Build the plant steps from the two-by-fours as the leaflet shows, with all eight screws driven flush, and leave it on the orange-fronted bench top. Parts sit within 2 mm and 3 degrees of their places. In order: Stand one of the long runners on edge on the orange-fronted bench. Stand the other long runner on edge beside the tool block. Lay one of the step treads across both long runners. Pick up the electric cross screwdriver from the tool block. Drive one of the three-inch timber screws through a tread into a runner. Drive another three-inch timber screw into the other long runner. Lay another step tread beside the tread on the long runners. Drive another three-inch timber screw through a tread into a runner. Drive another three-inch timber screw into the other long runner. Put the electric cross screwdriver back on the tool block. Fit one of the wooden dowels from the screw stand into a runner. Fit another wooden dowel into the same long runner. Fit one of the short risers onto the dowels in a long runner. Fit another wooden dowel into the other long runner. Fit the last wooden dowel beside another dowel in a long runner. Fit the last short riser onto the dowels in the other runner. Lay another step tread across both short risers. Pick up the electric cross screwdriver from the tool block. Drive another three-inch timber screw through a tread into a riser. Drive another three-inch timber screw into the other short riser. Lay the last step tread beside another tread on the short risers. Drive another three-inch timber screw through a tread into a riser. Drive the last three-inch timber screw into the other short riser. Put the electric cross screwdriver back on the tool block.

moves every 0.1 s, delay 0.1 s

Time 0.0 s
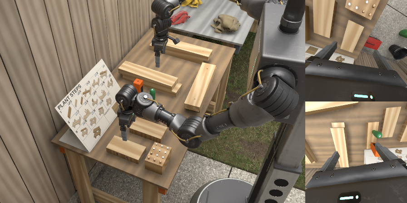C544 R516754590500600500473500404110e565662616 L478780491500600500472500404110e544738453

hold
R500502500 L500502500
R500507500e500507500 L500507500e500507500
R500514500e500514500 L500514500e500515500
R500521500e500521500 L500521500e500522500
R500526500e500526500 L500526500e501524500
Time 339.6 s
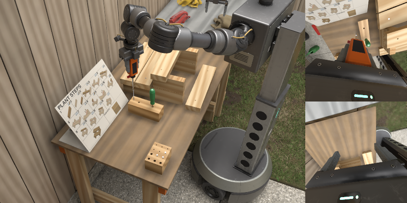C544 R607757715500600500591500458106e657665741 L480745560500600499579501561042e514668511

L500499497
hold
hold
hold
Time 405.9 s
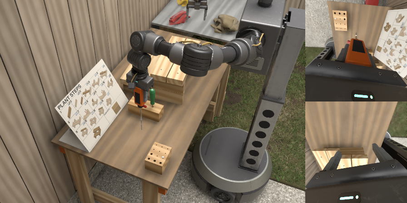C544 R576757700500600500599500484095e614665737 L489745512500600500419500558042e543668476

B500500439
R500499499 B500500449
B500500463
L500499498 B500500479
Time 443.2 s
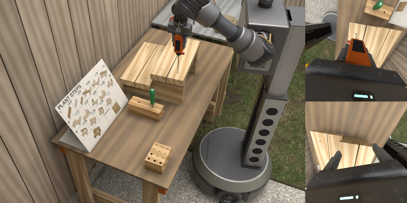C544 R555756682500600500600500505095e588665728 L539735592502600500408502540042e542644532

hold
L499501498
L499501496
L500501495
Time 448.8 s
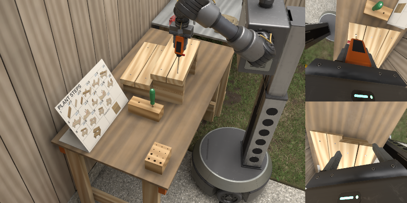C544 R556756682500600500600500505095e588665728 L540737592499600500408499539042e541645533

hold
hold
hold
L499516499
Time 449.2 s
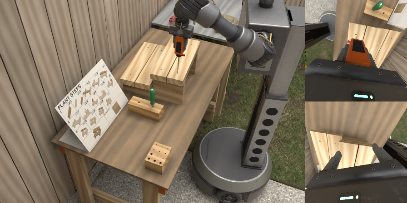C544 R556756682500600500600500505095e588665728 L540737592499600500408499539042e541645534

L499516499
L499517499
hold
hold
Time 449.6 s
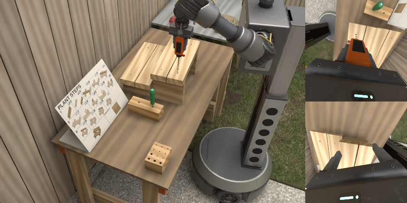C544 R556756682500600500600500505095e588665728 L540738592499600500408499539042e541646534

hold
L499517499
hold
hold
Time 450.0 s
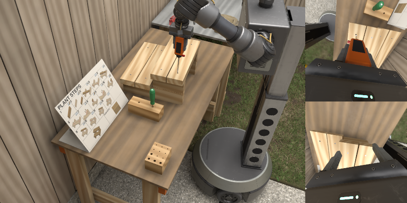C544 R556756682500600500600500505095e588665728 L540738592499600500408499539042e541646534

hold
L499517499
hold
hold
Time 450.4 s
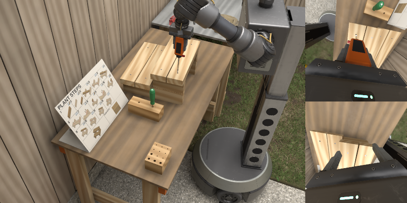C544 R556756682500600500600500505095e588665728 L540739592499600500408499539042e541646534

L499517499
hold
L499517499
hold
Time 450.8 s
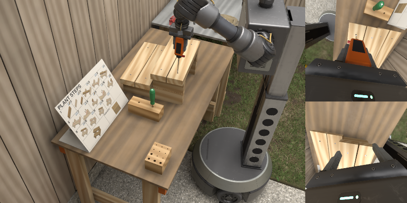C544 R556756682500600500600500505095e588665728 L540739592499600500408499538042e540646534

hold
L499517499
hold
L499517499
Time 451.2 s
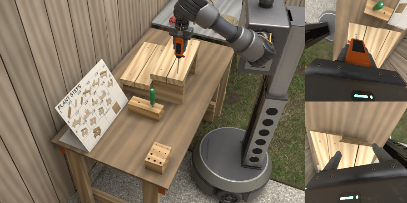C544 R556756682500600500600500505095e588665728 L540739592499600500408499538042e540647534

L499517499
L499517499
L499517499
hold
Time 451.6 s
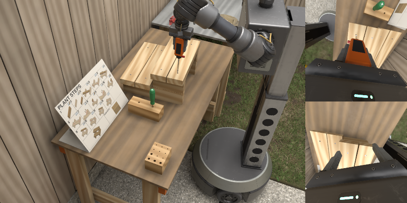C544 R556756682500600500600500505095e588665728 L540740592499600500408499538042e540647534

L499517499
L499517499
L499517499
L499517499
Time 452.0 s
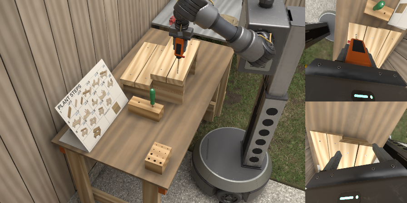C544 R556756682500600500600500505095e588665728 L540740592499600500408499538042e540647534

L499517499
L499517499
L499517499
hold
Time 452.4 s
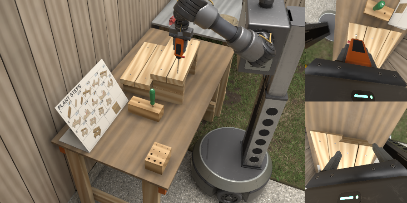C544 R556756682500600500600500505095e588665728 L540740592499600500408499538042e540647534

L499517499
L499517499
hold
L499517499
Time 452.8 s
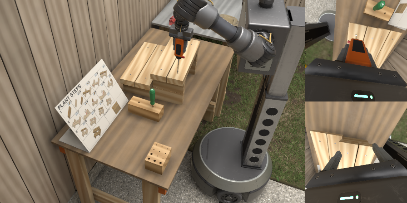C544 R556756682500600500600500505095e588665728 L540741592499600500407499538042e540648534

L499517499
hold
L499517499
hold
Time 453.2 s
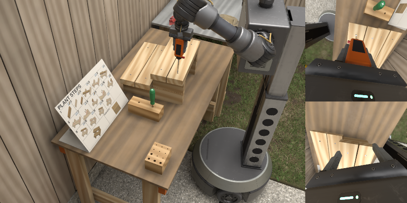C544 R556756682500600500600500505095e588665728 L540741592499600500407499538042e539648534

L499517499
hold
L499517499
L499517499
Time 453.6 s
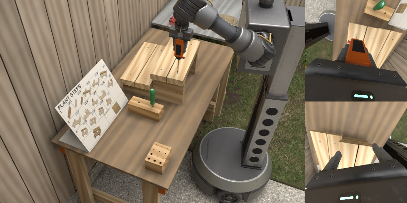C544 R556756682500600500600500505095e588665728 L540741592499600500407499538042e539648534

hold
L499517499
L499517499
hold
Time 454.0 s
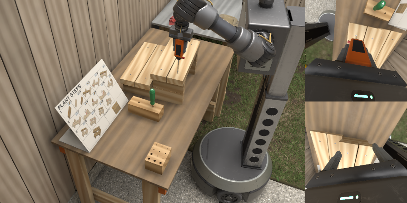C544 R556756682500600500600500505095e588665728 L540742592499600500407499538042e539648534

L499517499
hold
hold
hold
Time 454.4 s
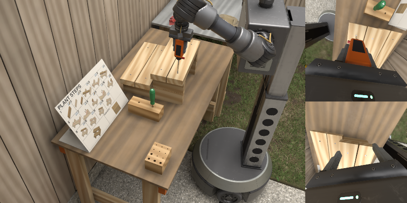C544 R556756682500600500600500505095e588665728 L540742592499600500407499538042e539649534

hold
hold
hold
L500516499
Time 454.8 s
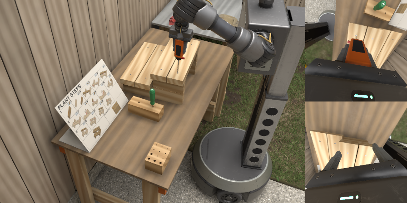C544 R556756682500600500600500505095e588665728 L540742592499600500407499537042e539649534

L500517499
hold
hold
hold
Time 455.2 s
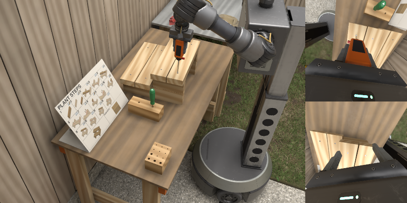C544 R556756682500600500600500505095e588665728 L540743592498600500407499537042e539649534

L499517499
hold
hold
hold
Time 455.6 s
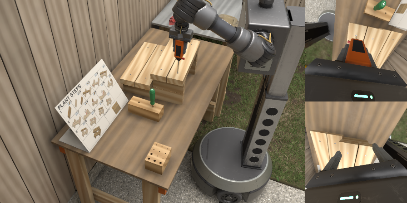C544 R556756682500600500600500505095e588665728 L540743592499600500407499537042e539649534

L499517499
hold
L499517499
hold
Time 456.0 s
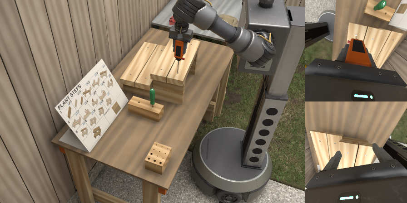C544 R556756682500600500600500505095e588665728 L540743592499600500407499537042e538649535

L499517499
L499517499
hold
L499517499
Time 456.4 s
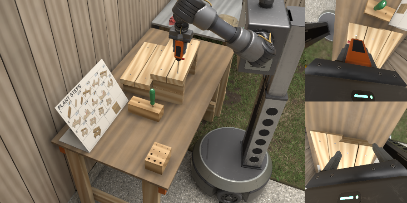C544 R556756682500600500600500505095e588665728 L540743592499600500407499537042e538650535

L499517499
L499517499
hold
L500517499
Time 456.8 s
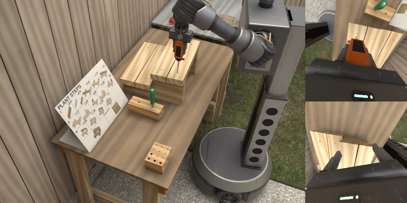C544 R556756682500600500600500505095e588665728 L540744592499600500407499537042e538650535

L500517499
L499517499
L499517499
L499517499
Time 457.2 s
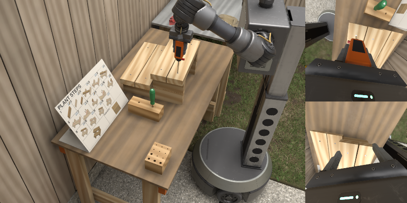C544 R556756682500600500600500505095e588665728 L540744592499600500407499537042e538650535

hold
L499518499
hold
hold
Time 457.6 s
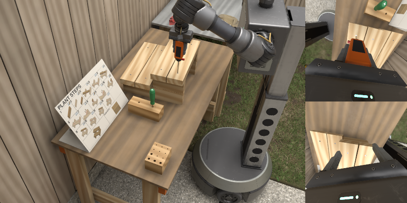C544 R556756682500600500600500505095e588665728 L540744592499600500407499536042e538650535

L499517499
hold
L499518499
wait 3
L499504499
L498491498
L491476496500507498500
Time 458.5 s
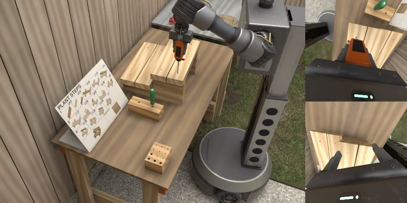C544 R556756682500600500600500505095e588665728 L540744592499600500408499538042e538650535

L483467493500510500500
L472476488500519501500
L462492485500527501500e502496490
L456504483500533500500e498502493
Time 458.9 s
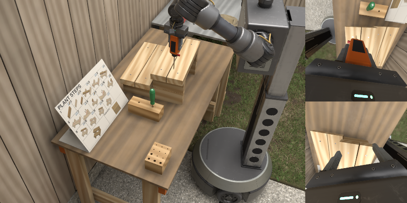C544 R556756682500600500600500505095e588665728 L532735589500600500416500555042e541645530

L455508484500536500500e498503496
L458509485500537500500e497504498
L462508485500538501500e497504501
L464506486500538501500e497504503
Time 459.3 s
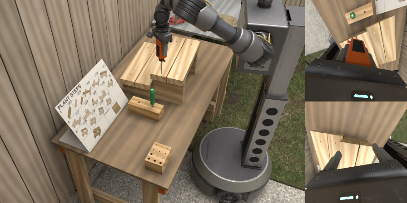C544 R555756682500600500600500505095e588665728 L515738583501600500451501587042e540647528

L464507486500538501500e495509503
L462510486500537501500e491515503
L461515486500537501500e487522501
L463522486500536500500e483529501
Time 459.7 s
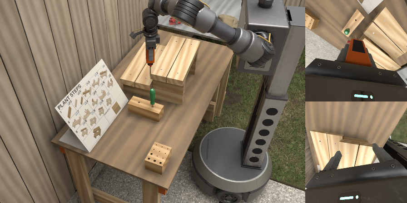C544 R555756682500600500600500505095e588665728 L500741577500600500499500600042e538650529

L466530487500533500500e482534502
L473542489500526501500e482538502
L480552493500518501500e482544501
L489555496500509500500e484545499
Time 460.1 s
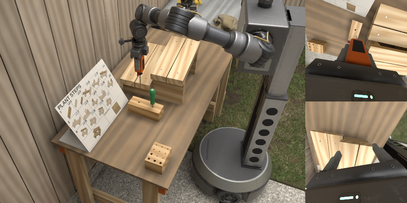C544 R555756682500600500600500505095e588665728 L488755573500600500538500593042e531663531

L496552499
L500543500
L501533500500500501500
L501518500
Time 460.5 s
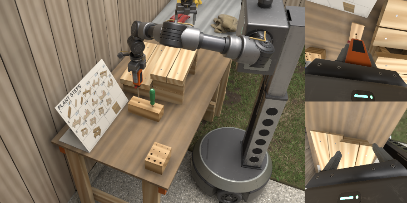C544 R555756682500600500600500505095e588665728 L486774572501600500542500591042e526678531

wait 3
L501499500
hold
L502499501
hold
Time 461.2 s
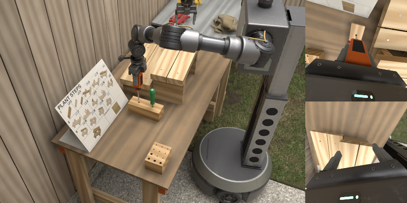C544 R555756682500600500600500505095e588665728 L486777572500600500542500591042e525681531

hold
hold
L500508499
L500517499
L500524499
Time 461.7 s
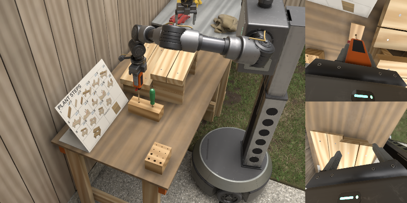C544 R555756682500600500600500505095e588665728 L486778572500600500542500591042e525682531

L500524500
L500525500
L501524500
L501523501e498523501
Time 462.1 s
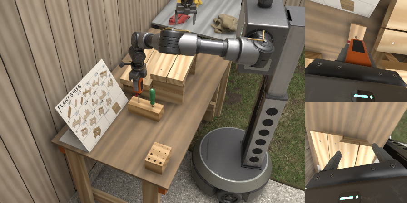C544 R555757682500600500600500505095e588665728 L486788572500600500542500591042e524689532

L501521500
L500513500
hold
hold
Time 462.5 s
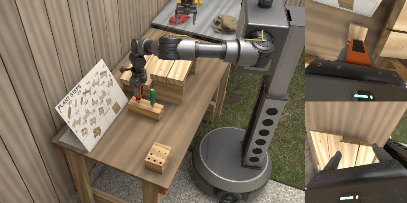C544 R555757682500600500600500505095e588665728 L486796572500600500542500591042e523696533

hold
L500500500501500500524
L500500500
hold
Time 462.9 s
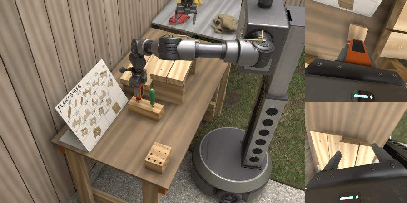C544 R555756682500600500600500505095e588665728 L486796572500600500542500591042e523696533

hold
hold
hold
L500487500
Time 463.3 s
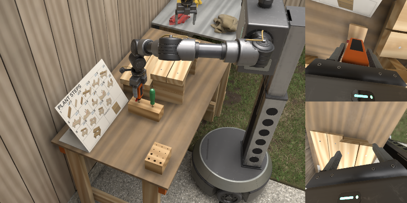C544 R555756682500600500600500505095e588665728 L486796572500600501542499591066e523696532

L500464500
L501442499
L504433497499498500500
L512441492499491500500
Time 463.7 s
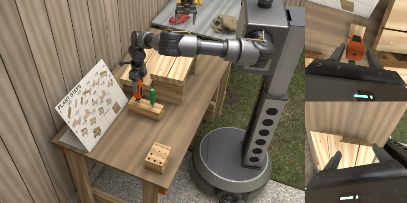C544 R555757682500600500600500505095e588665728 L486781572500600501542499591066e524688530

L523458483500480500500
L531475477500471499500
L533485474500466499500e509489459
L531490475500463499500e510487466
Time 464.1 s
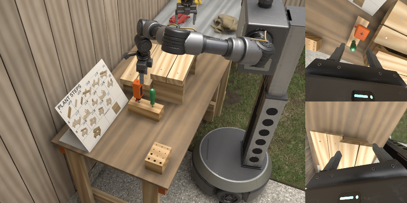C544 R555757682500600500600500505095e588665728 L495766566500600500516500599066e527677519

L531492477500462499500e511487468
L531493479500462499500
L530492479500462500500e512492471
L529492478500462500500e514487473
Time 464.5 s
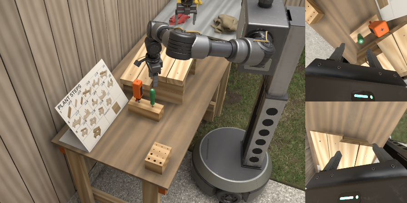C544 R555757682500600500600500505095e588665728 L507763557500600500466500594066e531673506

L530492477500462499500
L531492477500463499500
L531492477500465499500
L530492477500469499500e517491474
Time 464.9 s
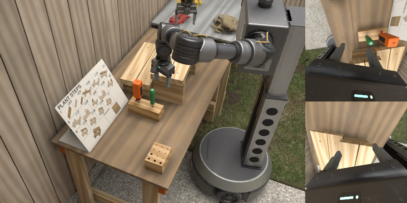C544 R555756682500600500600500505095e588665728 L518759548499600500425499566066e536670494

L529492479500475499500e518486478
L522494484500483499500e514488486
L512497491
hold
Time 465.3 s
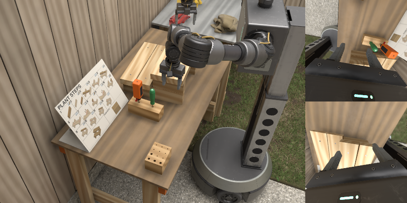C544 R555756682500600500600500505095e588665728 L528757540500600500409500541066e543666485

hold
hold
hold
hold
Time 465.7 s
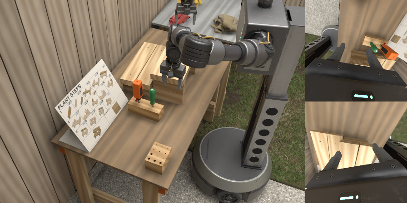C544 R555757682500600500600500505095e588665728 L528757540500600500409500540066e543666484

hold
hold
hold
hold
hold
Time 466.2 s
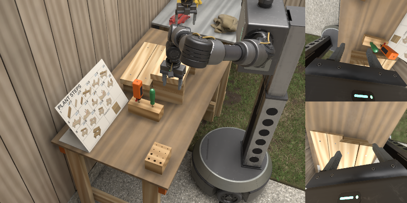C544 R555757682500600500600500505095e588665728 L528757540500600500409500541066e543666485

hold
hold
hold
hold
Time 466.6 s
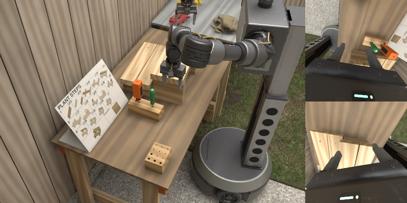C544 R555756682500600500600500505095e588665728 L528757540500600500409500541066e543666485

hold
hold
hold
hold
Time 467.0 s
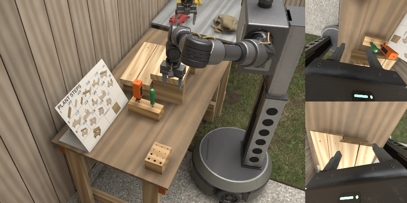C544 R555756682500600500600500505095e588665728 L528757540500600500409500541066e543666485

done
